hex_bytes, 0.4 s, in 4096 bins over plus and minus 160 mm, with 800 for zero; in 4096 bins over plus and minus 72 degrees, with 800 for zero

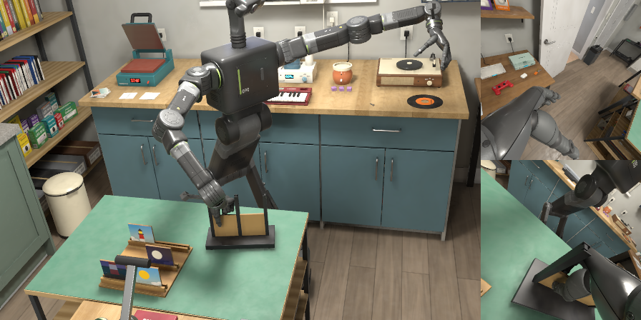R -175 1123 1503, 0 100 2, 17 -2 99, 10, tips 16 33 125, 24 56 125, 6 58 125, -10 43 56, -22 41 51. L 694 765 1994, -61 67 -42, -72 -25 65, 96, tips 15 12 123, 21 -106 124, 4 -106 125, -13 -107 122, -28 -104 102. Base. Camera 1215, -5 50 86, 100 9 0

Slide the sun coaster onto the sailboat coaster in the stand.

800800800800800800B887F77D780080085980080084D8018027EF84E8047EC848800800800800800800000800800800800800800800800800800800800800800800800800800
